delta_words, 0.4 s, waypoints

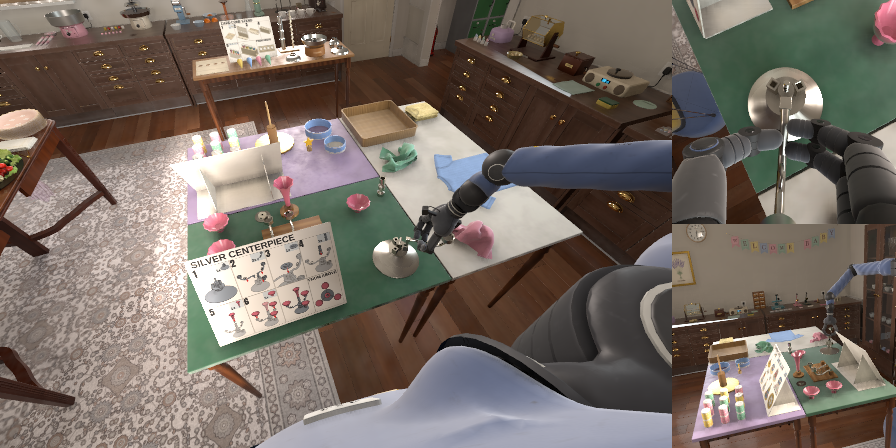R 274 772 572, -37 93 5, 19 2 98, 3, tips 0 -13 158, 15 12 160, -15 12 160. Base. Head -24 49. Camera 892, -1 76 65, 100 2 0

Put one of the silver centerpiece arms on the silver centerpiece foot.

R left 2 down 7 tipaway 0 close 3t500516489i500486493m500485491 B500500500
